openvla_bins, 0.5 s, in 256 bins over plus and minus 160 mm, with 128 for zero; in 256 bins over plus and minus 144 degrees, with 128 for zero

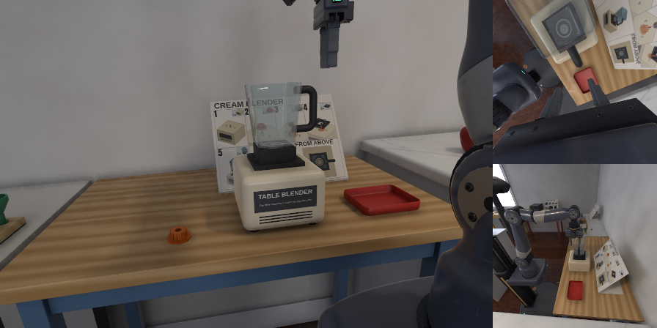R 179 -223 611, 6 96 29, 4 -29 96, 50. Camera 335, -5 -95 -29

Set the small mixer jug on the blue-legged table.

107 121 142 128 120 125 117
